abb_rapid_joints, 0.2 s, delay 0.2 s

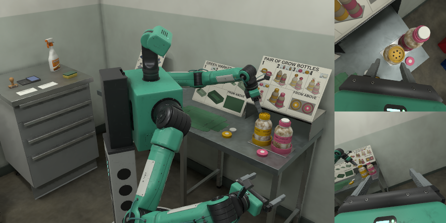R joints -36 27 82 117 122 -72 135, 273 -616 266, 94 32 -7, 31 -94 -12, 110. L joints 75 20 -65 96 -118 97 47, 648 24 210, 33 -12 -94, -34 -94 0, 59. Torso joints 605. Base. Camera -286 -1327 968, 27 86 -44, 95 -31 -2
T_ROB_R: MoveAbsJ [-35.9,26.8,81.7,116.6,122.0,-71.8,135.5], vmax, fine, tool0;
T_ROB_R: g_MoveTo 110.0;
T_ROB_L: MoveAbsJ [75.5,20.3,-64.7,95.9,-118.2,96.9,46.5], vmax, fine, tool0;
T_ROB_L: g_MoveTo 58.7;
Set_torso [604.8];
Set_base [0.0,0.0,0.0];

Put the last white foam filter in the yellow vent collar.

T_ROB_R: MoveAbsJ [-35.9,26.8,81.7,116.5,121.9,-71.8,135.5], vmax, fine, tool0;
T_ROB_L: MoveAbsJ [69.3,31.9,-64.2,107.9,-118.4,96.0,49.4], vmax, fine, tool0;
T_ROB_L: g_MoveTo 62.7;
